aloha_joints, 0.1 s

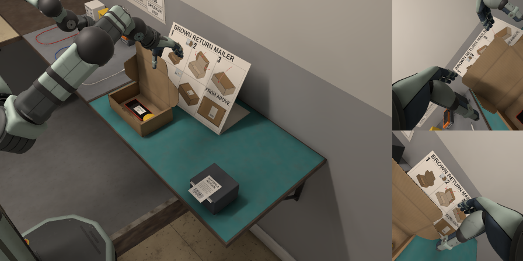R joints 131 18 52 88 52 1 -20, 621 -114 1160, 11 0 -99, 99 0 11, 81, tips 13 -10 103, 18 89 104, 3 90 106, -11 90 102. L joints 138 22 54 118 53 26 -2, 549 86 1160, 35 -3 -94, -93 6 -35, 81, tips 13 10 103, 17 -90 104, 3 -90 105, -11 -90 102. Torso joints 815. Base. Camera 20 -966 1868, 46 53 -72, 76 -65 1
[2.406, 0.380, 0.935, 2.065, 0.930, 0.459, -0.033, 1.00, 0.013, 0.010, 0.103, 0.017, -0.090, 0.104, 0.003, -0.090, 0.105, -0.011, -0.090, 0.102, 2.287, 0.317, 0.916, 1.540, 0.899, 0.016, -0.342, 1.00, 0.013, -0.010, 0.103, 0.018, 0.089, 0.104, 0.003, 0.090, 0.106, -0.011, 0.090, 0.102, 0.815, 0.000, 0.000, 0.000]

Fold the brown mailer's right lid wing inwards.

[2.372, 0.257, 0.947, 1.854, 0.956, 0.369, -0.024, 1.00, 0.013, 0.010, 0.103, 0.017, -0.090, 0.104, 0.004, -0.090, 0.105, -0.011, -0.090, 0.102, 2.293, 0.354, 0.892, 1.508, 0.920, -0.110, -0.407, 0.99, 0.013, -0.010, 0.103, 0.018, 0.089, 0.104, 0.003, 0.090, 0.106, -0.011, 0.090, 0.103, 0.815, 0.000, 0.000, 0.000]
